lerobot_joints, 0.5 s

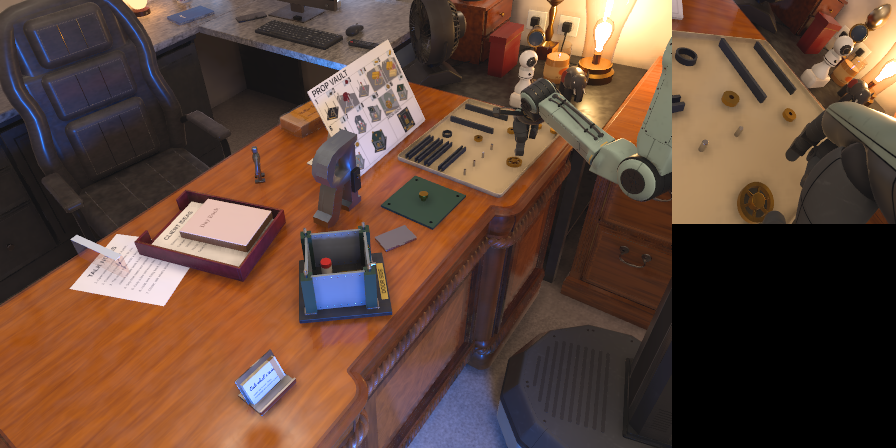R joints 39 -4 108 -24 -76 42, 387 -337 64, 0 1 -100, 15 -99 -1, 43, tips 21 20 133, 20 113 150, 8 52 89, -13 48 80. Torso joints 727. Base. Camera 272 1117 983, 35 -68 -65, -91 -40 -8
{"j1.pos": 39.3, "j2.pos": -4.2, "j3.pos": 107.5, "j4.pos": -24.1, "j5.pos": -75.8, "j6.pos": 42.1, "grip.pos": 37, "thumb_x.pos": 21.4, "thumb_y.pos": 20.5, "thumb_z.pos": 133.2, "index_x.pos": 19.6, "index_y.pos": 113.0, "index_z.pos": 150.2, "middle_x.pos": 7.8, "middle_y.pos": 52.5, "middle_z.pos": 89.0, "ring_x.pos": -13.4, "ring_y.pos": 48.4, "ring_z.pos": 79.8, "t1.pos": 727.1, "forward.pos": 0.0, "left.pos": 0.0, "turn_left.pos": 0.0}

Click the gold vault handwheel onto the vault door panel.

{"j1.pos": 39.2, "j2.pos": -4.6, "j3.pos": 104.8, "j4.pos": -24.7, "j5.pos": -72.7, "j6.pos": 43.6, "grip.pos": 30, "thumb_x.pos": 21.3, "thumb_y.pos": 20.1, "thumb_z.pos": 133.0, "index_x.pos": 19.7, "index_y.pos": 95.6, "index_z.pos": 139.8, "middle_x.pos": 7.8, "middle_y.pos": 52.4, "middle_z.pos": 89.7, "ring_x.pos": -13.4, "ring_y.pos": 48.4, "ring_z.pos": 80.1, "t1.pos": 727.1, "forward.pos": 0.0, "left.pos": 0.0, "turn_left.pos": 0.0}
